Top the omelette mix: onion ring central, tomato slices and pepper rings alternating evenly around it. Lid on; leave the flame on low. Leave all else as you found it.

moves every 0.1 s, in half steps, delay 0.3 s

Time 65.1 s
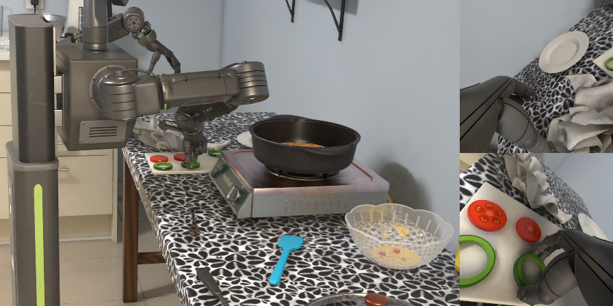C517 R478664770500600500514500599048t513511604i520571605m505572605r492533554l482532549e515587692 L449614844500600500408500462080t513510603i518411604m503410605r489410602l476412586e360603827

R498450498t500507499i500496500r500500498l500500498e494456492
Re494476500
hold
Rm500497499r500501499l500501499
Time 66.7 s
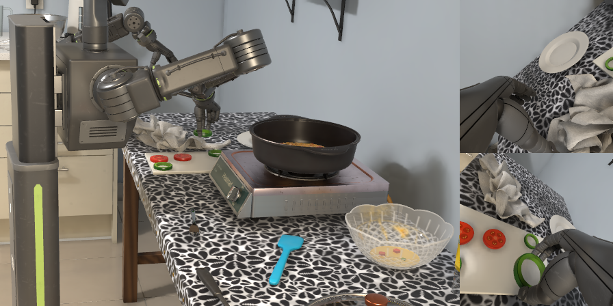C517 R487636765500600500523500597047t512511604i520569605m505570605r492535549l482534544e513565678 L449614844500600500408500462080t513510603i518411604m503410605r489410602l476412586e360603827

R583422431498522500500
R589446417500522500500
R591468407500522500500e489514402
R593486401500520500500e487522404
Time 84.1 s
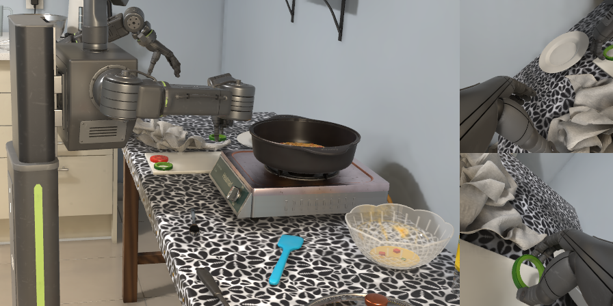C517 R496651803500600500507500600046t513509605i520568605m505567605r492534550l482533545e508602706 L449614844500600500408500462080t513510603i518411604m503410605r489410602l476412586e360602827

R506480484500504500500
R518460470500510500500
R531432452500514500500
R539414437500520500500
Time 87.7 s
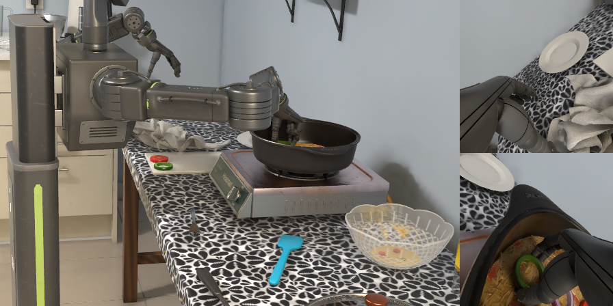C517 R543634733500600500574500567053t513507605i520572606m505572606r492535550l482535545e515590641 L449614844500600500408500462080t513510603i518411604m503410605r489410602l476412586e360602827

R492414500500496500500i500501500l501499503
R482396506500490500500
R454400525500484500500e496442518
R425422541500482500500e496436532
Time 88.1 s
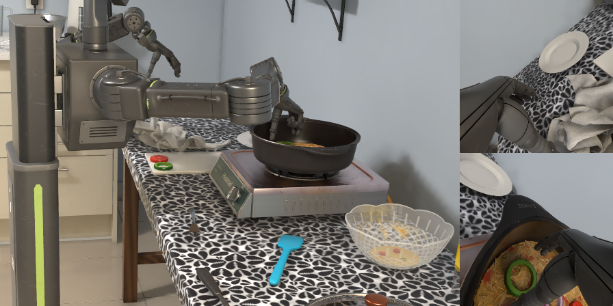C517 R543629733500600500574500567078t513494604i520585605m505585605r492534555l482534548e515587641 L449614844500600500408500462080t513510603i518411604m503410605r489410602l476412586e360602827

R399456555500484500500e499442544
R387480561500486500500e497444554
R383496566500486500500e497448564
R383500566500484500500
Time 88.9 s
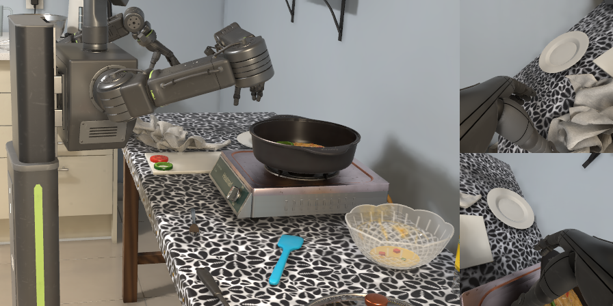C517 R513610750501600500561500579078t513494604i520585605m505585605r492534555l482533550e514568655 L449614844500600500408500462080t513510603i518411604m503410605r489410602l476412586e360602827

R393556551500484500500
R399572547500484500500
R405582541502484500500
R411590539502486502500
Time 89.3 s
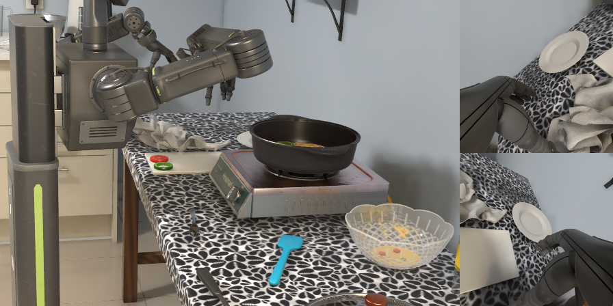C517 R496613761501600500554500584078t513494604i520585605m505585605r492534555l482533550e514566671 L449614844500600500408500462080t513510603i518411604m503410605r489410602l476412586e360602827

R410592537502486502500
R412594537500484500500
R412592537500484500500e473566590
R412592537500484500500e475604582
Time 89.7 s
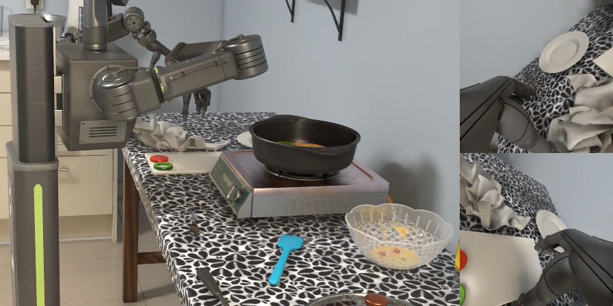C517 R476630770501600500545500589078t513494604i520585605m505585605r492534555l482533550e512571688 L449614844500600500408500462080t513510603i518411604m503410605r489410602l476412586e360602827

R418594533502486500500e475638566 Le500498500
R430592529502488500500e473654548
R454580519e476634524
R476562508e482602506
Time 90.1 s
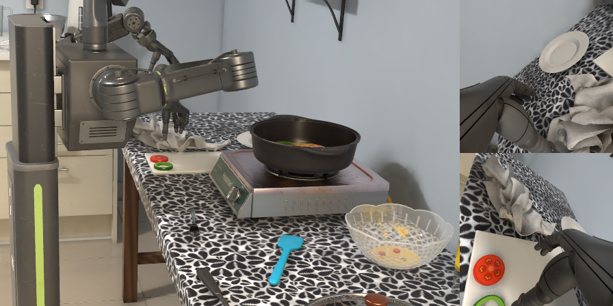C517 R461647778501600499536500593078t513494604i520585605m505585605r492534555l482533550e508583704 L448614844500600500408500462080t513510603i518411604m503410605r489410602l476412586e360602827

R492536500e492560496
hold
hold
R500500498
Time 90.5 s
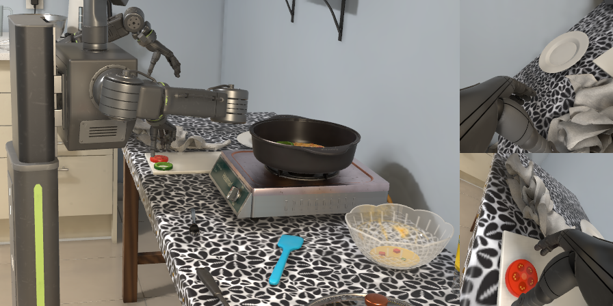C517 R453659781501600500532500595078t513494604i520585605m505585605r492534555l482533550e504606710 L449614844500600500408500462080t513510603i518411604m503410605r489410602l476412586e360602827

hold
R500502498t500503500i500497500m500497500
R500514496500500502500t500509500i500491500m500491500e498524494
R500524496t500512500i500488500m500488500e496544488
R500522496t500511500i500489500m500488500e496540488
Rt500511500i500488500m500488500e496524494
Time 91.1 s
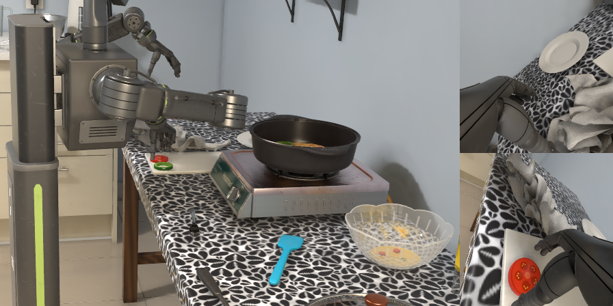C517 R453661781501600500532500595077t513494604i520584605m505584605r492534555l482533550e504610710 L449614844500600500408500462080t513510603i518411604m503410605r489410602l476412586e360602827

Rt500512500i500488500m500488500
R500502498t500500499i500495500m500491500
Rt500505500i499500500m500500499l500500499
Rt501510499i499500499m500500499r500500498l500500498
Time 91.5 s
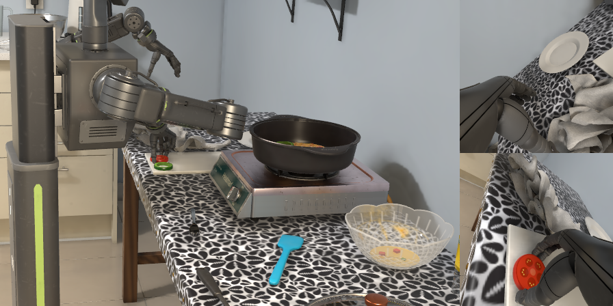C517 R453665781500600500532500595052t513507605i520571605m505571605r492534555l482533550e503616708 L449614844500600500408500462080t513510603i518411604m503410605r489410602l476412586e360602827

R500494496t501511500
R500486498t501511500i500497500m500497500r500500497l501500498
R500468498t500508500i500495500m500495500l501500498
R498452498i500494500r500500498e508458508
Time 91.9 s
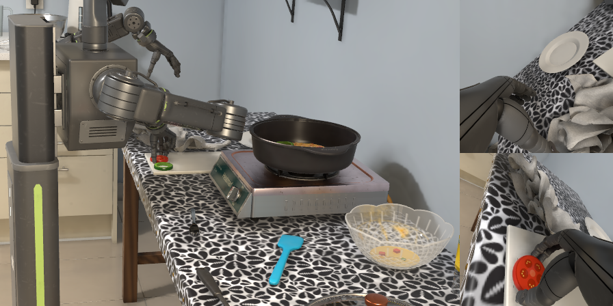C517 R453665781500600500532500595049t512507604i520568605m506569605r492534555l482533550e503616708 L449614844500600500408500462080t513510603i518411604m503410605r489410602l476412586e360602827

R498436498r500500498l500500498
R498432498e508440510
R500450498r500500498l500500498e504454508
R500474498
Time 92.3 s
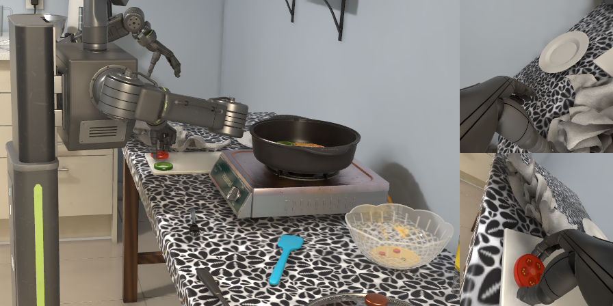C517 R453660781500600500532500595047t513510605i520569605m506569605r492533552l483533547e504613708 L449614844500600500408500462080t513510603i518411604m503410605r489410602l476412586e360602827

hold
hold
Rt501508499m499496499r500501499l500501499
R500496496
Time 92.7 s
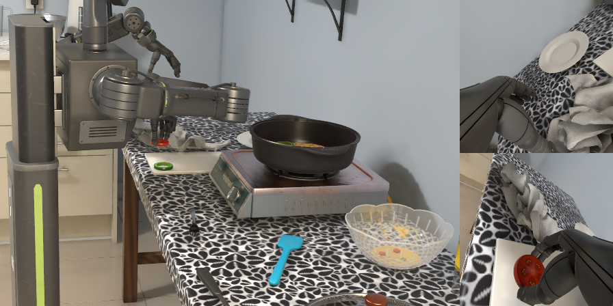C517 R453651781500600500532500595046t512510605i520568605m506568605r492533550l482533545e505604710 L449614844500600500408500462080t513510603i518411604m503410605r489410602l476412586e360602827

R512480492500502500500e510472492
R530460486500504500500e518442482
R552434477500508500500i500495500r499501499l500501500e526398466 Le496494498
R566414469500510500500e525368450 Le500504500
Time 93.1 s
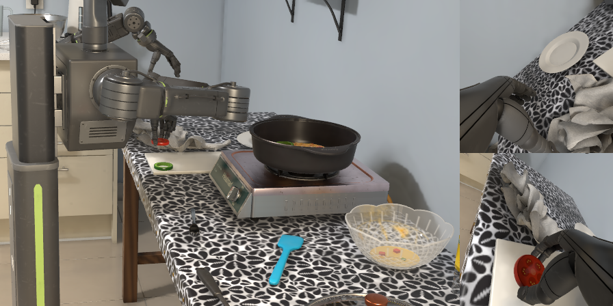C517 R454651781500600500532500595045t513511604i520568605m505568605r492534549l482534544e505604710 L449614844500600500408500462080t513510603i518411604m503410605r489410602l476412586e360602827

R576402465500512500500e519350434
R582398465500514500500e509352422
R588400463500514500500e507386412
R593406459500514500500e511426406
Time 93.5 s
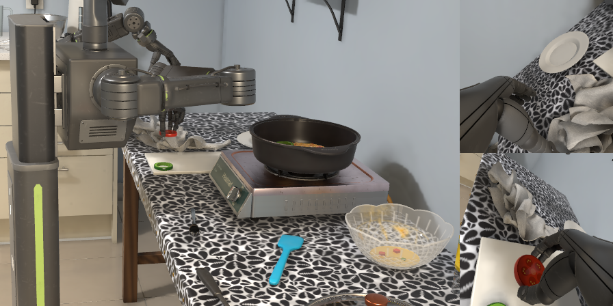C517 R460644778500600500535500594044t513511604i520567605m505568605r492535549l482534544e509589704 L449614844500600500408500462080t513510603i518411604m503410605r489410602l476412586e360602827

R601418457500514500500
R607428455500514500500
R613442453498514500500
R617452450498516498500
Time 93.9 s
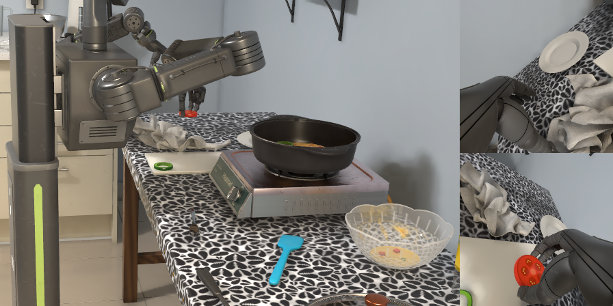C517 R474626772500600500542500591043t513511604i520567605m505567605r491535548l482535544e511568689 L448614844500600500408500462080t513510603i518411604m503410605r489410602l476412586e360603827

R621464448500516498500
R623476446500514498500
R625488446500514500500
R625494446500514500500
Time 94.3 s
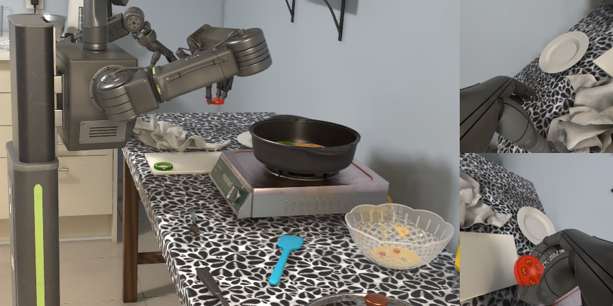C517 R496613763499600500551500586043t513511604i520567605m505567605r491535548l482535544e514565672 L449614844500600500408500462080t513510603i518411604m503410605r489410602l476412586e360603827

R625498446500514498500t499507500m501497500r500501500
R625500446500514498500
R625500446500514498500
R625502446500514498500e500516472
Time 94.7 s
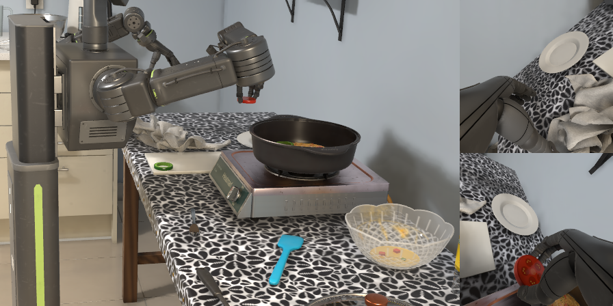C517 R516610755499600500557500582043t513511604i520567605m505567605r491535548l482535544e515569659 L449614844500600500408500462080t513510603i518411604m503410605r489410602l476412586e360603827

R621514446500514498500e502518480
R613532451500514498500e504524488
R586566463500514500500t502507499
R556596475500514500500
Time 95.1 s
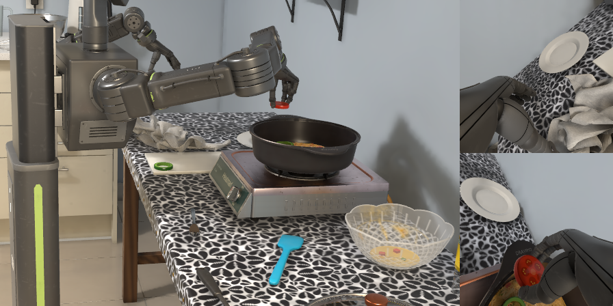C517 R541610744499600500565500576043t512512605i520566605m506567605r491536548l482535544e515573652 L449614844500600500408500462080t513510603i518411604m503410605r489410602l476412586e360603827

R528600488500512498500
R510588494500508498500
R502564498
R498546498
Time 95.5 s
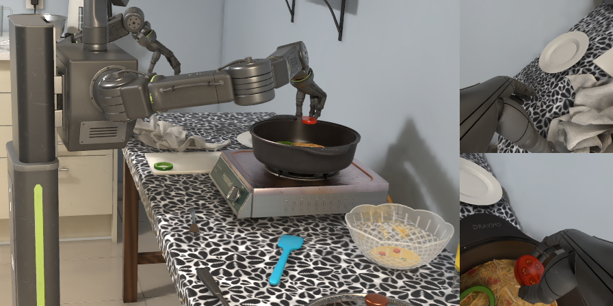C517 R558620737499600500571501570042t512512605i520566605m506567605r491536548l482535544e516579650 L449614844500600500408500462080t513510603i518411604m503410605r489410602l476412586e360603827

R498526498
hold
hold
Rt500508499i499495499m499495499
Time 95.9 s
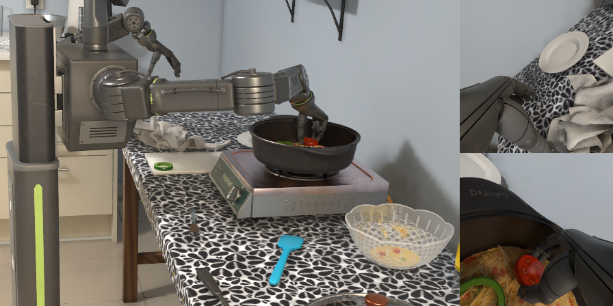C517 R560633737499600500574500568042t513512604i520566606m506567605r491536548l482535544e517585650 L449614844500600500408500462080t513510603i518411604m503410605r489410602l476412586e360603827

hold
Rm499496499
Rt500502501i500501501m500501501r500499501l500499501
R500494498t500491501i500511501m500511501r500498503l500500502
